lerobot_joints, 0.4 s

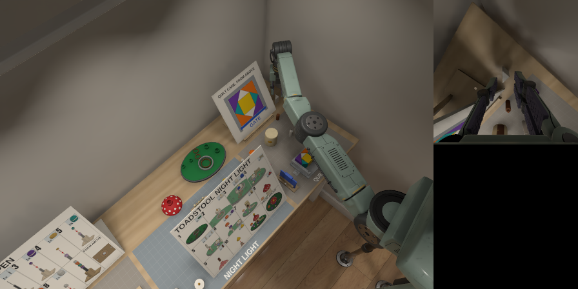R joints 18 99 93 29 82 97 12, 824 -376 83, -1 0 -100, -85 -53 1, 33. Torso joints 613. Base. Camera 392 419 1119, 40 -33 -86, -76 -63 -11
{"j1.pos": 17.5, "j2.pos": 99.0, "j3.pos": 93.4, "j4.pos": 28.7, "j5.pos": 82.2, "j6.pos": 96.6, "j7.pos": 11.5, "grip.pos": 28, "t1.pos": 612.8, "forward.pos": 0.0, "left.pos": 0.0, "turn_left.pos": 0.0}

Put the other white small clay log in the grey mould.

{"j1.pos": 17.2, "j2.pos": 98.7, "j3.pos": 93.6, "j4.pos": 29.5, "j5.pos": 82.5, "j6.pos": 95.8, "j7.pos": 11.2, "grip.pos": 28, "t1.pos": 612.8, "forward.pos": 0.1, "left.pos": 0.2, "turn_left.pos": 0.0}
